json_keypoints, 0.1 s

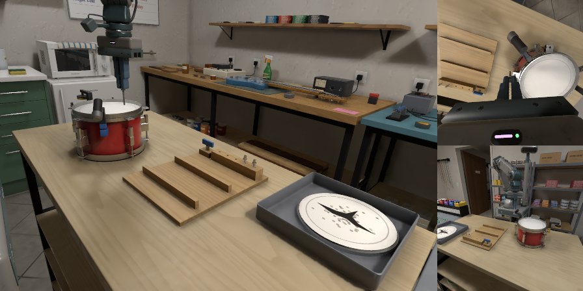R 476 252 246, 0 0 -100, -46 89 0, 5. Base. Camera 198 -491 381, 60 70 -37, 77 -63 6
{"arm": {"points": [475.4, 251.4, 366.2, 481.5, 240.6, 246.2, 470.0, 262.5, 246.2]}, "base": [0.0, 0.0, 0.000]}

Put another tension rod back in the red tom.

{"arm": {"points": [430.2, 290.8, 385.0, 435.1, 282.1, 265.0, 425.7, 299.8, 265.0]}, "base": [0.0, 0.1, 0.000]}
